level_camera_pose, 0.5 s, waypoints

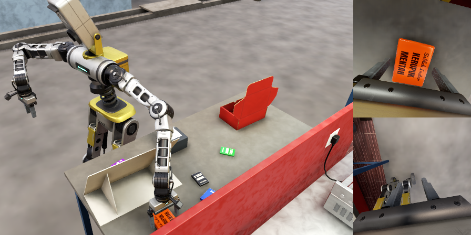R -767 978 1347, -1 100 0, -76 0 65, 50. L -14 1084 769, 7 99 -10, -81 0 -58, 110. Base. Camera 1117, 2 59 81, 100 -3 0
R308744587499600500424500565050 L497771442507599490419500442110 B500500500

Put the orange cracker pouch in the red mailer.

L497775442507599490419500442110
